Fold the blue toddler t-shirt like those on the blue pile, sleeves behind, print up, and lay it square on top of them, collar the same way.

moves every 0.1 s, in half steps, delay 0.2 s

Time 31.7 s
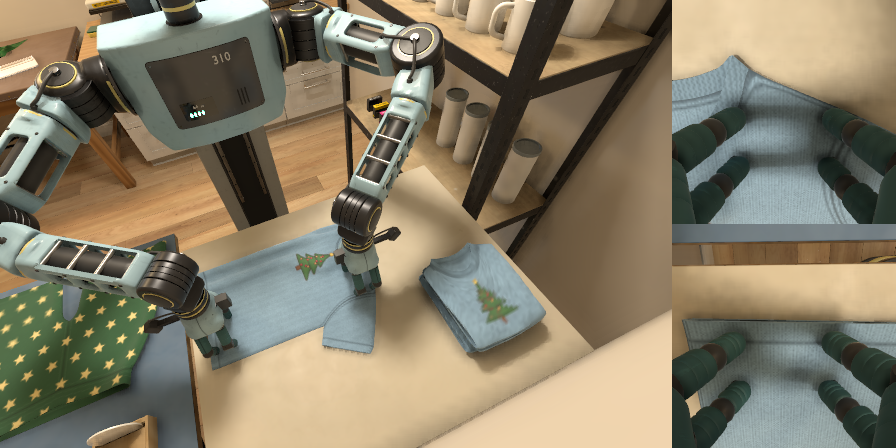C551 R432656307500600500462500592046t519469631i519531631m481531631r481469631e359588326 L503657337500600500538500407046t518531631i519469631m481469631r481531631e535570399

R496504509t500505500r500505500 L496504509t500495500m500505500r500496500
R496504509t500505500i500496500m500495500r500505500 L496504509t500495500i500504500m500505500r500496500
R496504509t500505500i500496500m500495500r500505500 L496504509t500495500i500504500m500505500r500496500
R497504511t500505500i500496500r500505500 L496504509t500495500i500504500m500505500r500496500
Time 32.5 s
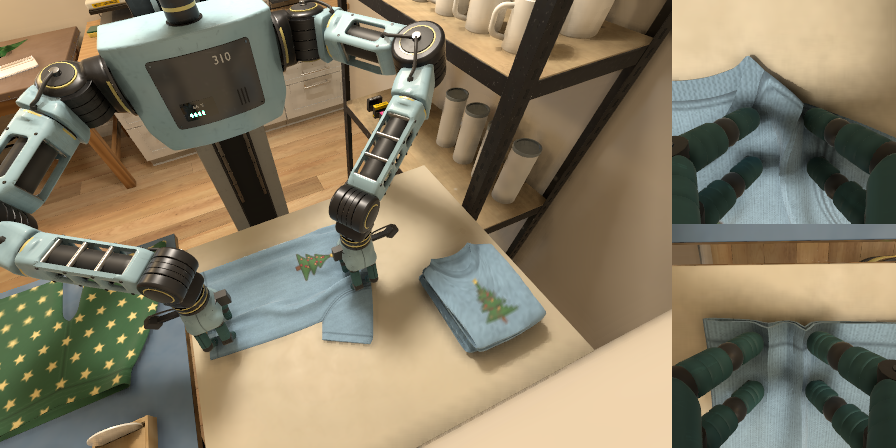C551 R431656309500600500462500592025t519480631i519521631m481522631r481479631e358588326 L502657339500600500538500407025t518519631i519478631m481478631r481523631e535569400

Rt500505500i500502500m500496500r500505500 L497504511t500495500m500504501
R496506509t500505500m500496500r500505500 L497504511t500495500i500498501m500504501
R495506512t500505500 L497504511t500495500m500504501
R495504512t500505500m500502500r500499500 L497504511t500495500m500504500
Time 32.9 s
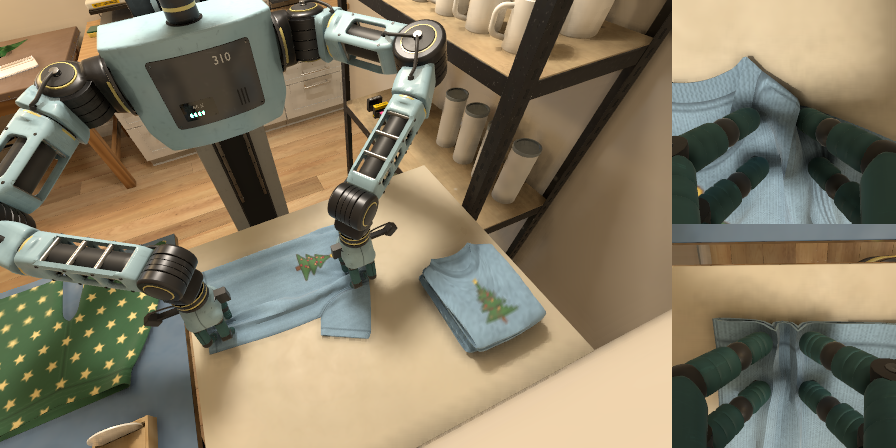C551 R431656310500600500462501592015t519486631i519517630m481517630r481483631e357588327 L502657340500600500538500407021t518514631i519477630m481483631r481525631e536569400

R495504512t500505500r500498500 L496504509t500495500m500505500
Rt500505501m500503501 Lt500495500m500504500
Rt500505501i500501501 L500504506t500495500m500504501
Rt500505500 Lt500495500m500504501
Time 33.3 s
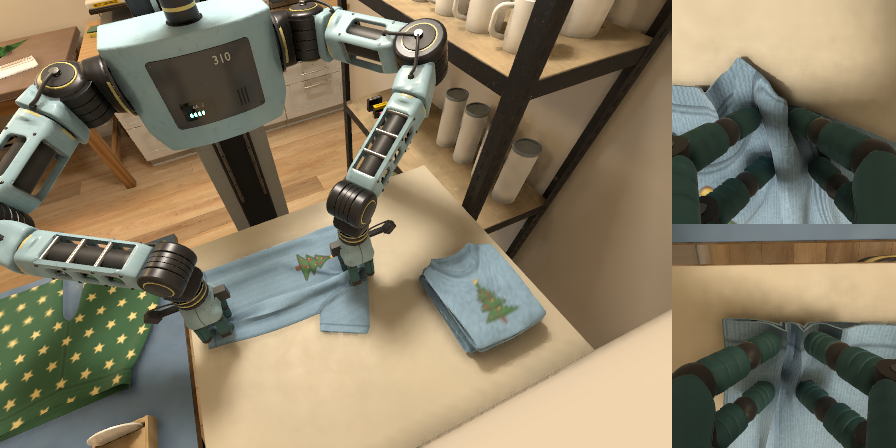C551 R430656312500600500462500592013t518492631i519520630m481516630r481485631e356588327 L501657341500600500538500407015t518509631i519478631m481488631r481525631e536569401

Rt500506497i500492498m500492498r500508498 Lt500494500m500505501
R499506502t500516490i500474489m500474488r500525488 Lm500505500
Rt500524483i500461477m500462476r500537476 Lm500506500
Rt500525482i500461474m500464474r500535474 Lm500506499
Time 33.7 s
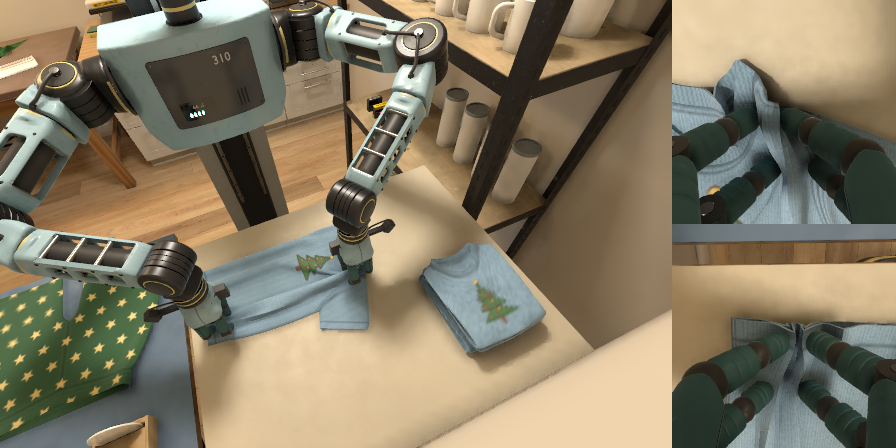C551 R430656312500600500462500592008t518497631i519521631m481517631r481486630e356588327 L501656342500600500538500407010t518503631i519477631m481492631r481525630e536569401

Rm500466475r500533475 Li500501500m500502499
Ri500462475 Lt501488493i500518494m500517490r500483495
Lt501479485i500533484m500530478r500467485
Lt501474480i500541475m500537468r500459476
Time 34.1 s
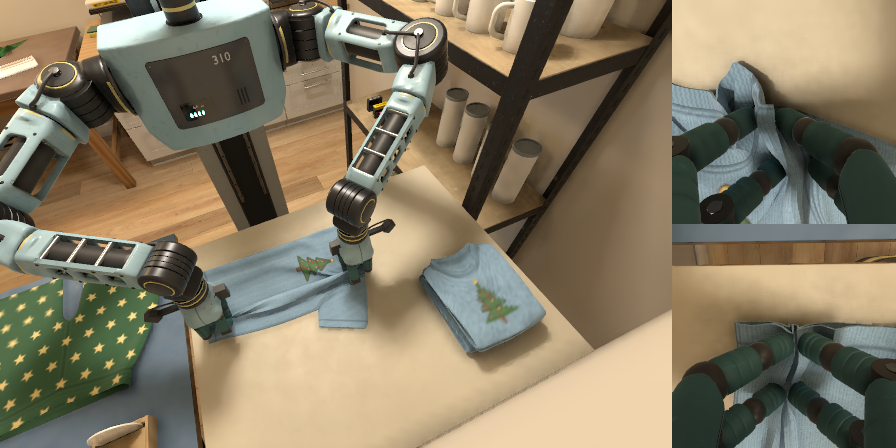C551 R430657312500600500462500592001t518499629i519516629m481509629r481493628e356588327 L501656342500600500538500407008t518501631i519477631m481496631r481525631e536569401

Lm500533471r500464478
Lt500475481
hold
L500500502
R499498502 L500498502
R499496502 L500496500
L500494500
R499494502 L500492502
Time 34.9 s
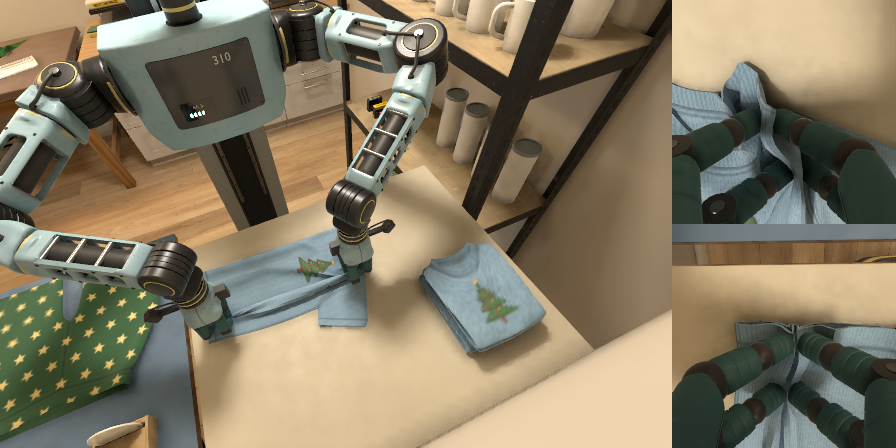C551 R430656312500600500462500592001t518499629i519516629m481509629r481493628e356588327 L501657342500600500538500407000t518498630i519482629m481501628r481518629e536569401

R499490502 L499488504
R497484505 L500482506
R498476509 L498476509
R497468511 L497468511e504482507
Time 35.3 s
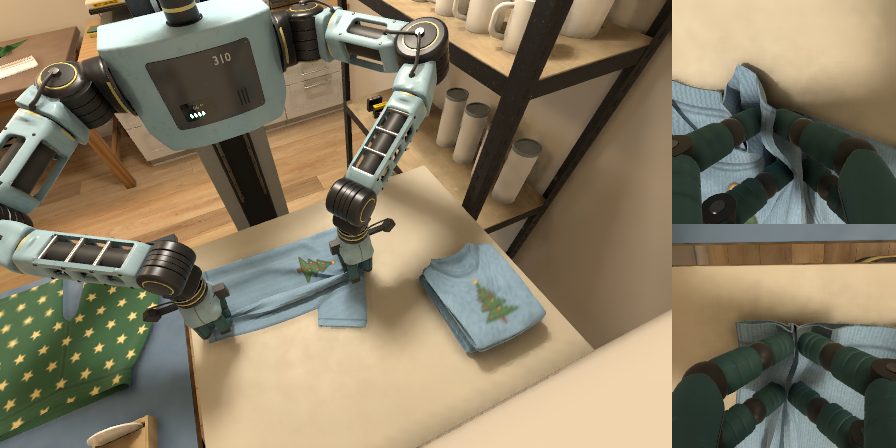C551 R430656312500600500462500592001t518499629i519516629m481509629r481493628e356588327 L501655342500600500538500407000t518498630i519482629m481501628r481518629e537568402

R495462514 L493462514e504476509
R494456516 L492456517
R492454517 L492454518
R493464514 L495464514
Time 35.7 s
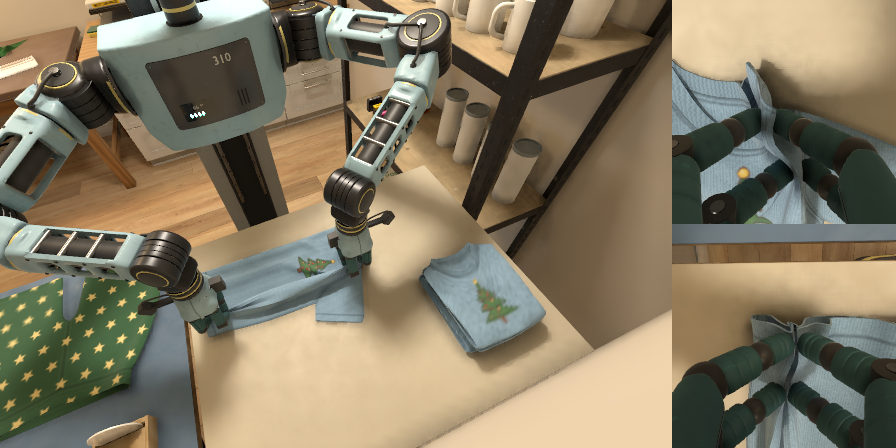C551 R429651314500600500462500592001t518499629i519516629m481509629r481493628e355586327 L501651343500600500538500407000t518498630i519482629m481501628r481518629e537566403

hold
hold
hold
hold
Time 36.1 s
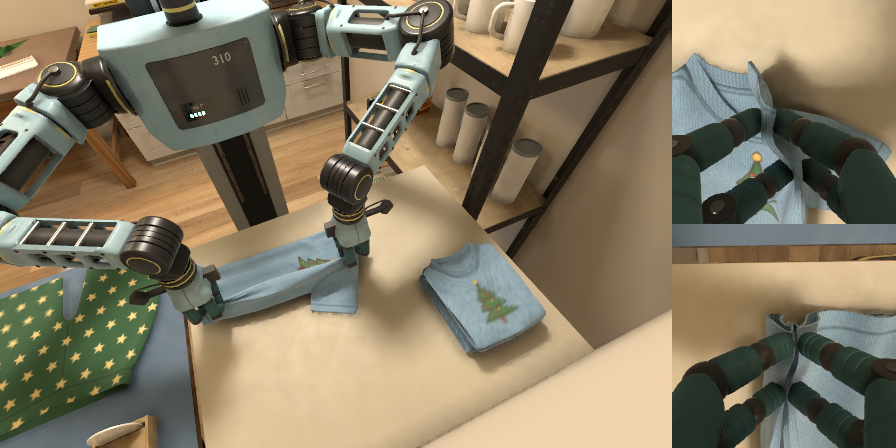C551 R428645316500600500462500592001t518499629i519516629m481509629r481493628e353584327 L500645345500600500538500407000t518498630i519482629m481501628r481518629e539562405

hold
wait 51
R497478511 L497480511
R491460521 L491460521
R488442532 L488444532
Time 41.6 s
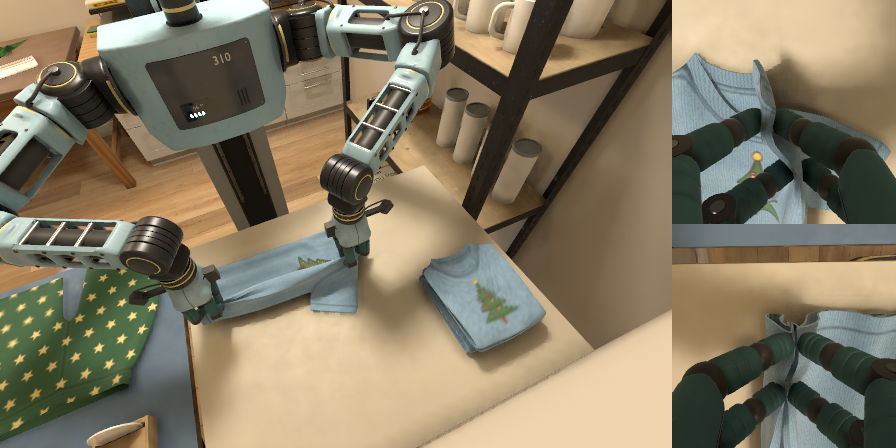C551 R428645316500600500462500592001t518499629i519516629m481509629r481493628e353584327 L500645345500600500538500407000t518498630i519482629m481501628r481518629e539562405

R483436539 L483436539
R483436546 L483436546
R479440549504500501500 L480440551504500501500
R478446553507500502500e486478503 L479444555507500502500
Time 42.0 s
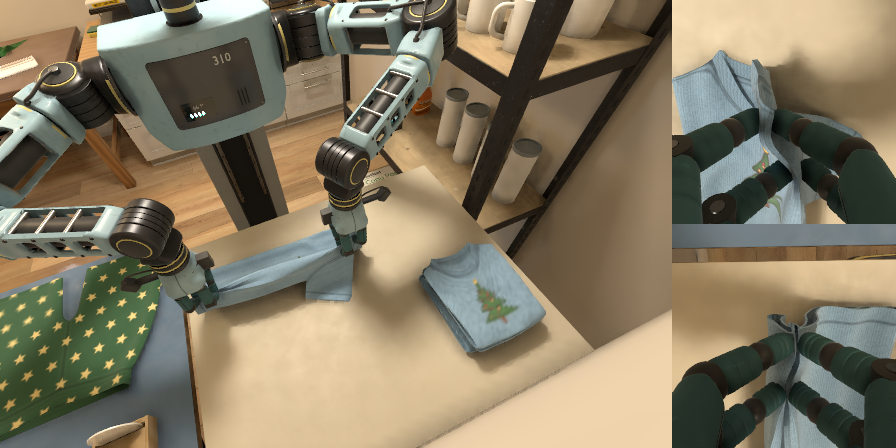C551 R427638319500600500462500592001t518499629i519516629m481509629r481493628e351582327 L498638349500600500538500407000t518498630i519482629m481501628r481518629e540559409

R475450556507500504500e486478503 L476448558507500502500
R474454560507500504500e486478503 L476454560507500502500
R474460560 L474460560507500502500
R474466560507500502500 L476468560507500504500
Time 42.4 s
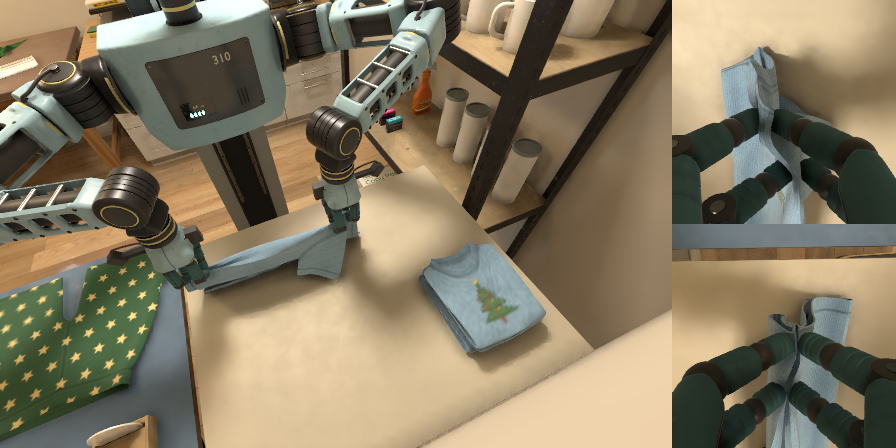C551 R424629327500600502462498592001t518499629i519516629m481509629r481493628e348578328 L495629357499600501538502407000t518498630i519482630m481501628r481518629e542555414

R476474558507500504500 L478474557507500504500
R478482553507500504500 L478482553507500504500
R483488546507500504500 L481488546507500502500e501492512
R486494535 L486494535e500492508
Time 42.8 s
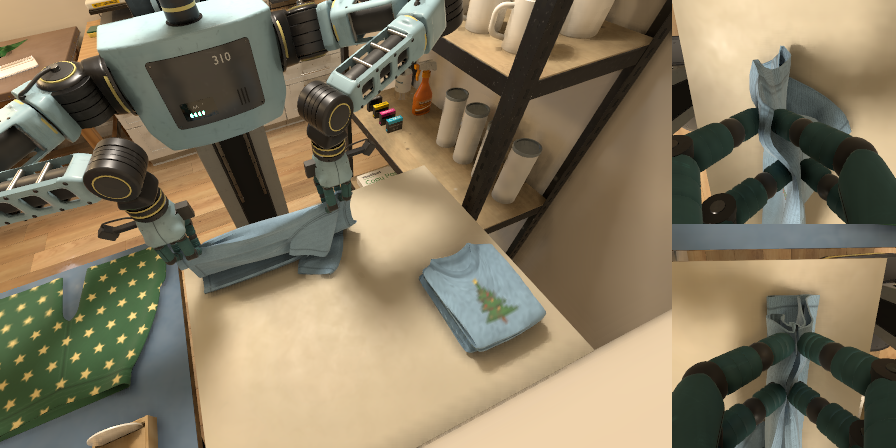C551 R420623337498600505462495592001t518499629i519516629m481509629r481494628e345576329 L491623366498600504538505408000t518498629i519482630m481501628r481518629e543553419

R490496525 L490496525
hold
R496498509 L496498509
hold
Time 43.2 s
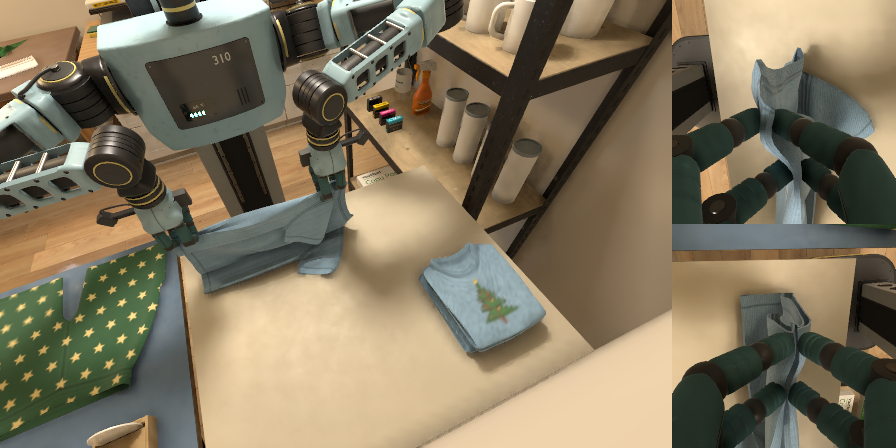C551 R417622343497600507462492592001t518499629i519516629m481509629r481494628e344575329 L489622372497600507538508408000t518498629i519482630m481501628r481517629e544552421

hold
hold
hold
hold
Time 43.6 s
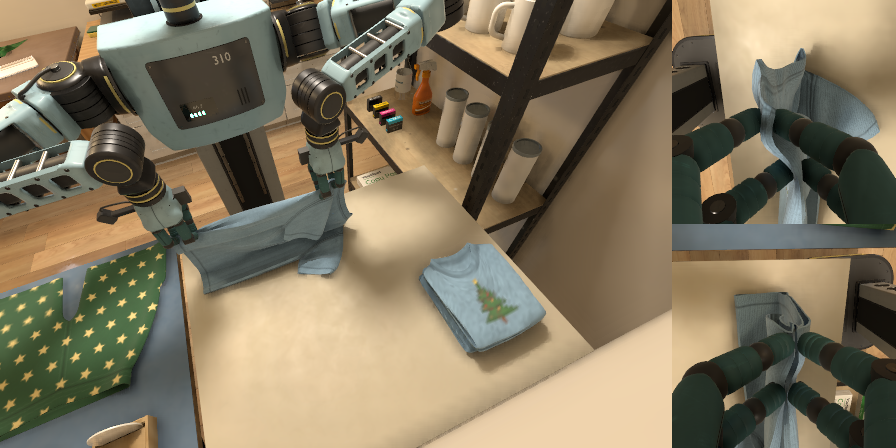C551 R417622344496600508462491592001t518499629i519516629m481509629r481494628e344575330 L488622373497600507538508408000t518498629i519482630m481501628r481518629e544552421

hold
hold
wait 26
R498510500504500501500 L500510502504500501500
R500522500507500502500 L500520500509500504500
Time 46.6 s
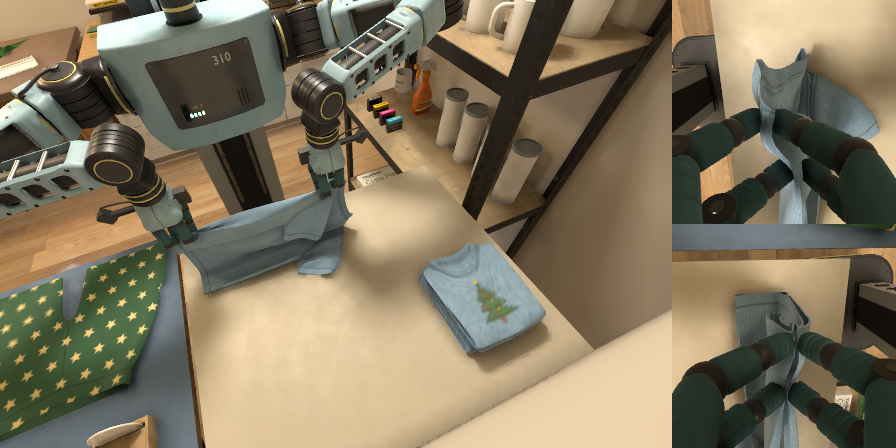C551 R417622344496600508462491592001t518499629i519516629m481509629r481494628e344575330 L488622373497600507538508408000t518498629i519482630m481501628r481518629e544552421

R502532493512500505500 L503530495512500505500
R505536486514500507500r500532476 L505536486514500507500
R509542477516500506500 L511540477516500506500
R513544470516500506500 L512544468516500506500
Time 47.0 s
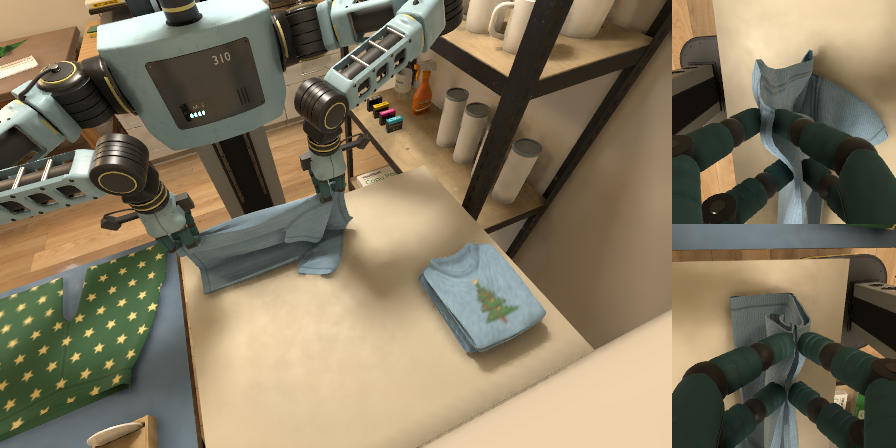C551 R417625343495599512462487592001t518499629i519516629m481509629r481494628e344577329 L489625373495599512538513408000t518498629i519481630m481501628r481518629e544553420

R517546461516500506500 L517546461516500506500
R518548456516500506500 L518548456516500506500
R519550452516500506500 L521550453517500508500
R520550449516500506500 L521550451517500508500
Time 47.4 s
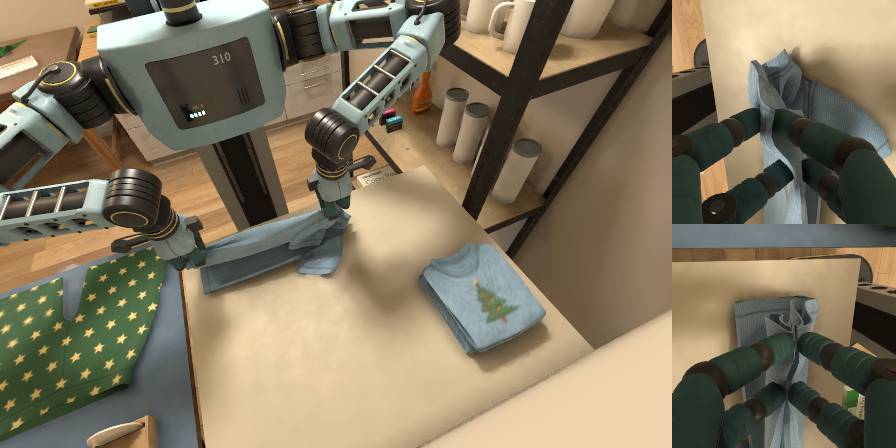C551 R419632338491597522463477590001t518499629i519516629m481510629r481494628e347580328 L491632367491597522537523410000t518498629i519481630m481501628r481517629e542557414

R522548449516500506500 L522550449516500506500
R522548449516500506500 L522548449514500507500
R520546449514500507500 L522546449514500505500
R519544452512500505500 L521544451512498505500
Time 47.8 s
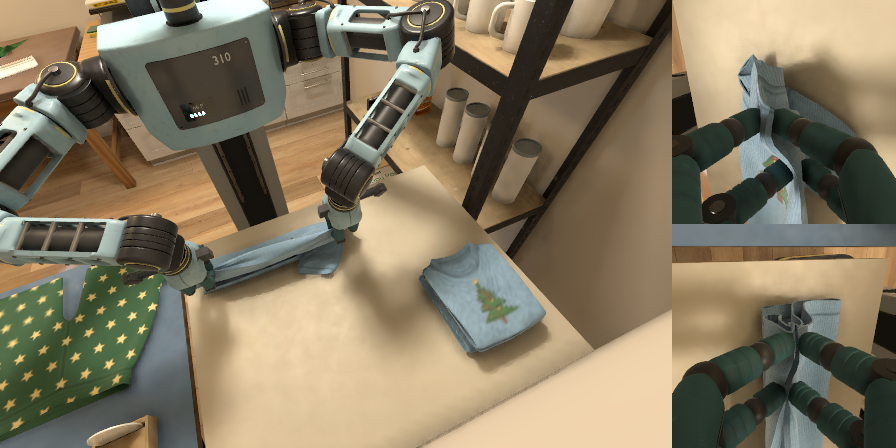C551 R423640330487594531464466587001t518499629i519516629m481510629r481494628e353584327 L494640360487594532535534413000t518498629i519481630m481501628r481517629e539563405

R519542452511500503500 L519542452512500505500
R519540454511500503500 L519540454510500506500
R518536456509500504500 L518536456509500504500
R518530458509500504500 L518532458509500504500
